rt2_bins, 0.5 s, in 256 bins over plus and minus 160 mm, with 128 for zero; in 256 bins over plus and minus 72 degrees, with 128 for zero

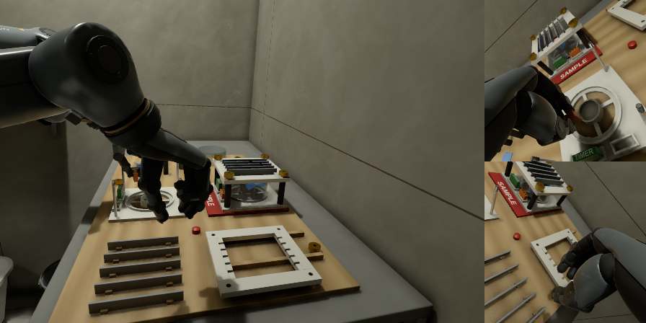R 617 -190 970, 0 0 -100, 90 43 0, 21, tips 17 28 123, 25 66 125, 6 66 124, -13 40 67. L 533 126 915, 6 1 -100, -99 -9 -6, 4, tips 17 -37 123, 24 -58 124, 6 -57 124, -13 -42 57. Base. Camera 602 -574 1171, 27 91 -31, 96 -26 7

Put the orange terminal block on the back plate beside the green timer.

0 128 128 128 128 128 128 199 128 128 128 128 128 128 128 128 128 128 128 128 99 93 103 128 128 115 255 128 128 128 128 128 128 128 128 128 128 128 128 128 128 128
